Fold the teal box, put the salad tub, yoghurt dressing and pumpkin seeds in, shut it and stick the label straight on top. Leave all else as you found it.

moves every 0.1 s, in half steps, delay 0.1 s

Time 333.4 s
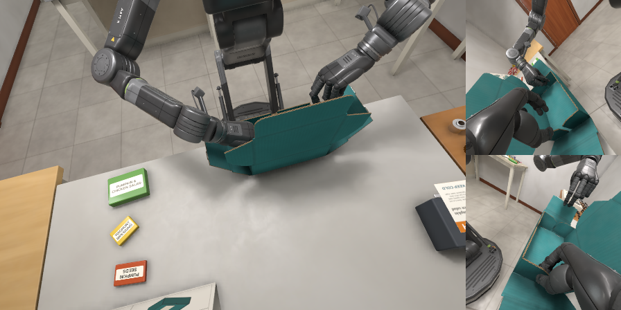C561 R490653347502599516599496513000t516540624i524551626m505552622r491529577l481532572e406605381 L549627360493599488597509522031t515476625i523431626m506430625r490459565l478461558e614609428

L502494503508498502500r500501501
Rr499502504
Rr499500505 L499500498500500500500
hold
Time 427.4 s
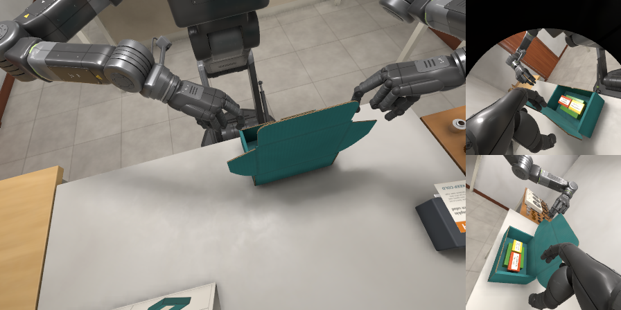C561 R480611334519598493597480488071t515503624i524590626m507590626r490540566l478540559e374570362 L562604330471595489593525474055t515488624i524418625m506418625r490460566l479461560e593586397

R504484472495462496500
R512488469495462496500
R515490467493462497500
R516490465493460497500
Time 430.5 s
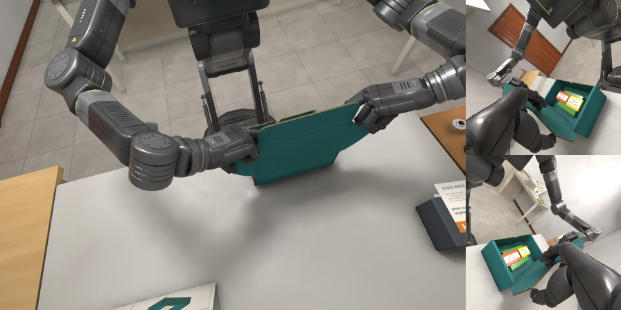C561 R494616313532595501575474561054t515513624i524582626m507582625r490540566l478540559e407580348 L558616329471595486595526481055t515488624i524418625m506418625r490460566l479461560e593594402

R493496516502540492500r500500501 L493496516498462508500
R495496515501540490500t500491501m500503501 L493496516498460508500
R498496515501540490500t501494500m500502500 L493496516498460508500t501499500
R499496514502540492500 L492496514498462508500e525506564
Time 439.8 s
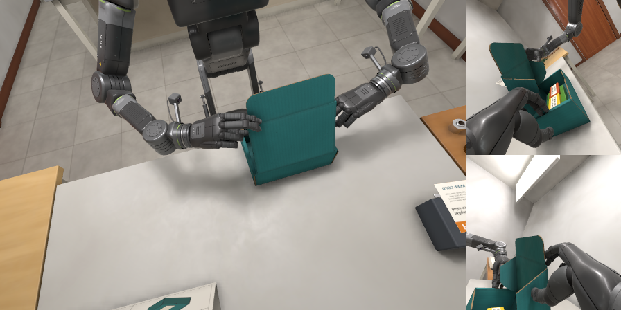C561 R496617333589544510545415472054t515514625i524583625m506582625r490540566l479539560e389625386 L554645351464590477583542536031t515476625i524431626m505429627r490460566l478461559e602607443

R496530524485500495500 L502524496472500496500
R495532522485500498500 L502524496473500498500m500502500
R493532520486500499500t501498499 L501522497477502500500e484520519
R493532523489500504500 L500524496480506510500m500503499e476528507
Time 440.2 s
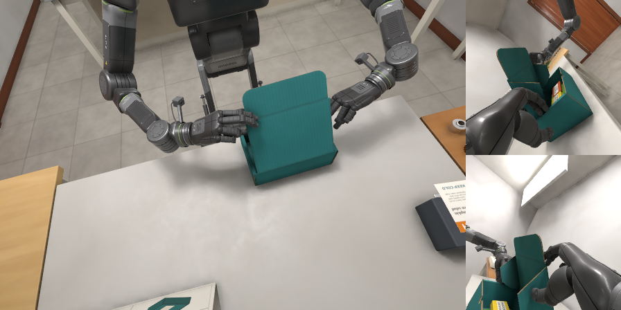C561 R495622338590542505542411481054t514513625i524582626m506582625r490540566l479539560e390630394 L555646351465583457584548525032t515476625i524429626m505428627r490460566l478461559e600610450

R491534524492502510500 L501526495484508519500i500503499m501503498
R491536524492504514500i500496499 L501526495487510524500i500504499m501503498
R491534524494506513500t502500500 L501524495487510522500i500506499m501503498
R492532521497506514500e470490516 L499520494490508515500
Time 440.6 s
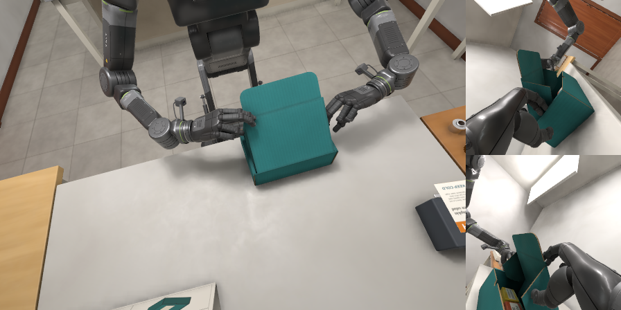C561 R493629343588547500547413487056t514511624i524582625m506582625r490540566l479539560e388630399 L555647350452571449577562513033t515476625i524427625m505429626r490460566l478461559e594617450

R492528519498506515500t500501500 L497518495495504508500i500508500m501504499
R490524515499506517500i500497500 L498516497498502504500i500509500m501504499
R494512506500506516500 L498516497499502503500i500510500
R502472480500504516500 Li500511499
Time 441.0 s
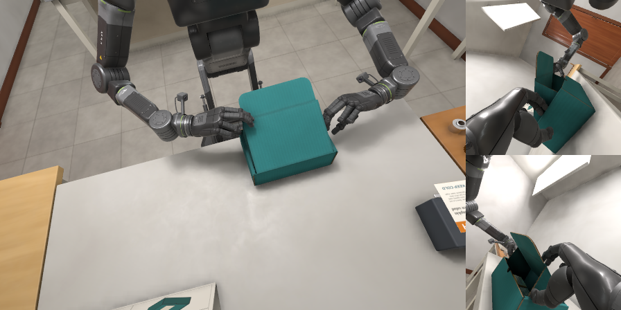C561 R491635347582557495556418487055t515512624i524581625m506582625r490540566l479539560e381628401 L554648350443562447571570506033t515476625i524426626m506430626r490460566l478461559e590621447

R512434453500506516500
R515418435499508514500i500499500 Li499512498
R512428439501510513500i500501500
R505442457501510509500i500502500e479424431 Li499513497m499502499
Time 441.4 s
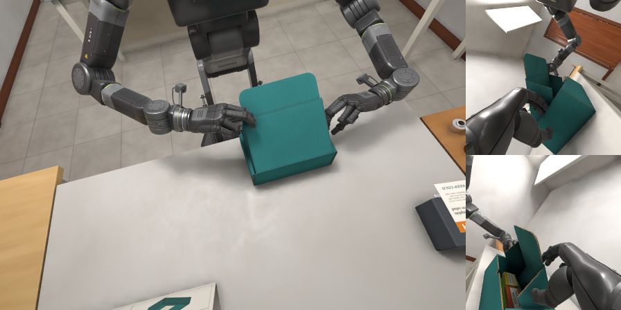C561 R493626340575565491564425484053t515512624i524579625m506582625r490540566l479539560e377617388 L554647350441561447570572505032t515476625i524427626m507431625r490460566l478461559e589622447

R500458477501512506500i500503500e476426452 Li499514497
R497464488501512506500e477428462
R497464488501514506500e481436469 Li499515497
R499460491503514505500e492470486 L500514500503498493500
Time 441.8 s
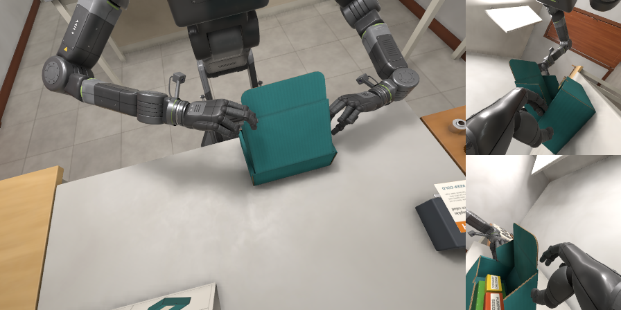C561 R493616334570570486567429479054t515512624i524581625m506582625r490540566l479539560e373601376 L554647350441561447570572505031t515476625i524428626m506432625r490460566l478461559e589622447

R498454489503516505500e505514504 L498512501502496487500i499516496
R496448486501520506500e514538512 L498512501503494482500m501500500
R497446483502524508500e526542505 L498510501503492477500i499516496m500499501
R509438483503528510500e547540488 L499510503504490472500i499516496m500498501
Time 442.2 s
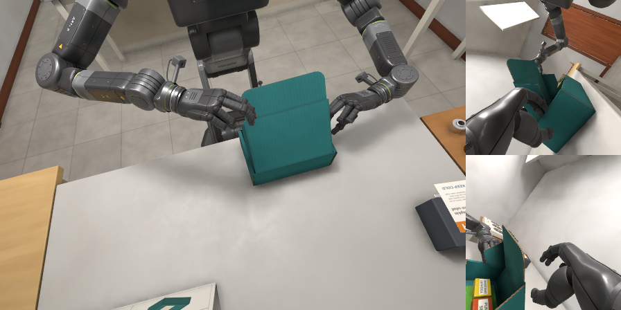C561 R492607332565573479567432470054t515512624i524582625m506582625r490540566l479539560e373601375 L554647350446564446573568507030t515476625i524429625m506432625r490460566l478461559e591621449

R529440483503532512500e575538466 L499510503505488469500
R562450486502532515500e611532445 L501512502505488469500
R586462492502530515500 L501512502505488469500i499516497
R602476502504528514500 L502512503505488469500m500498500
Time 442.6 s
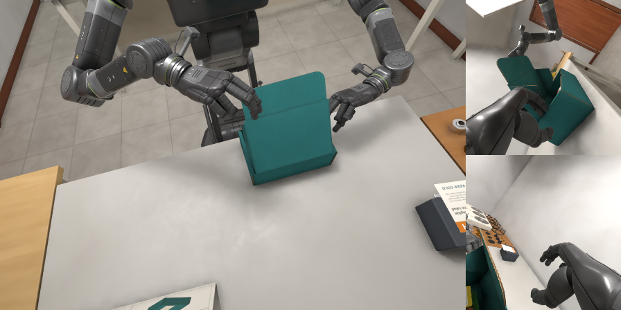C561 R497596329553578468564438455054t515512624i524582625m506582625r490540566l479539560e388608369 L554646350462573444583554514030t515476625i523430625m506432625r490460566l478461559e596615453

R605488512505526513500 L502514503502490473500
R605496523506526510500e646494468 L503516501501494483500
R601502528507526508500e638484481 Li499517496m501498500
R602504530507526508500e639482494
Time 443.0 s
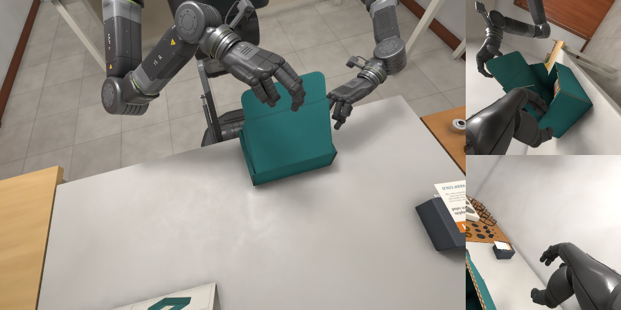C561 R517592331539584462560445441054t515512624i524582625m506582625r490540566l479539560e418610360 L554645351476578442588542520031t515476625i524429626m506431625r490460566l478461559e600610456

R587506525506522506500e617484505
R549504515502512503500e564492506
Li499518496
hold
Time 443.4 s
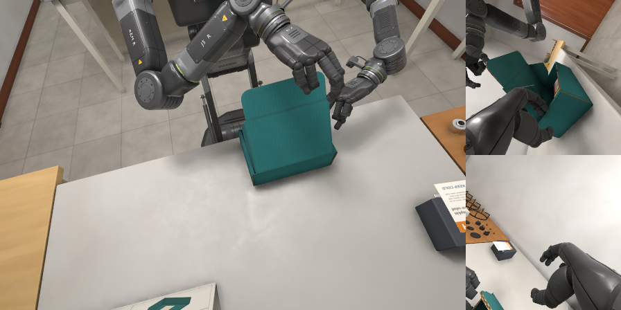C561 R534593337530586460552450431054t515512624i524582625m506582625r490540566l479539560e441607359 L554645351476578442588542520031t515476625i524429626m507430625r490460566l478461559e600610456

Lm500500501
Li498518495
hold
R501502495
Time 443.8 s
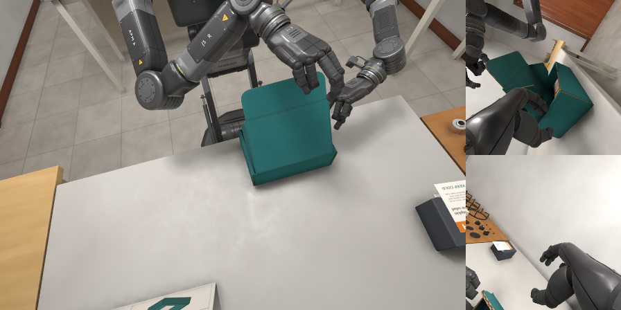C561 R534593336530586460552450431054t515512624i524582625m506582625r490540566l479539560e441607359 L554645350476578442588542520031t515476625i524430626m507430626r490460566l478461559e600610456

R502502492
R502502492 Li499518495
hold
Lm500500499
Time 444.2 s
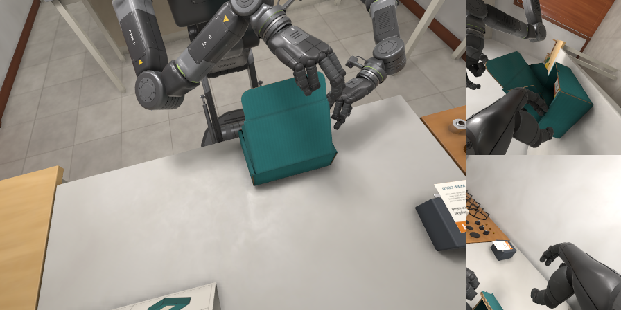C561 R534594336530586460552450431054t515512624i524582625m506582625r490540566l479539560e441607359 L554645351476578442588542520030t515476625i523430626m507431626r490460566l478461559e600610456

hold
R497506507 Lm499500499
R487522536500502500500
R479540562500504500500 Lm499499500
R478550572
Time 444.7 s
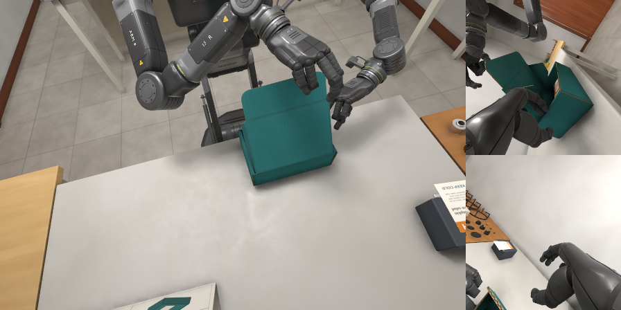C561 R533595339530586460552450431054t515512624i524582625m506582625r490540566l479539560e440609361 L554645350476578442588542520030t515476625i524430626m506431625r490460566l478461559e600610456

R480558568e485540530
R483560561e482536529 Lm501498501
R487562552e482534529
R490562538t501496501e480532528 Li498519494
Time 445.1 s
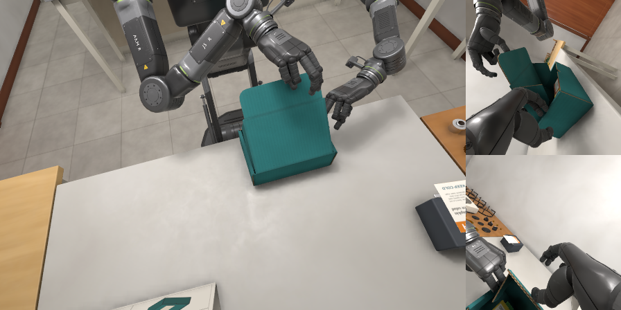C561 R529607353530586459551449430052t515515624i524582625m506582625r490540566l479539560e437617367 L554645350476578442588542520030t515476625i524430626m506432625r490460566l478461559e600610456

R494562525e478528525
R496566509t502493501e475522520 Lm499495501
R501568490t502491501e473518516 Lm499492501
R504568472t502490501e472512512 Li499523494m499490501
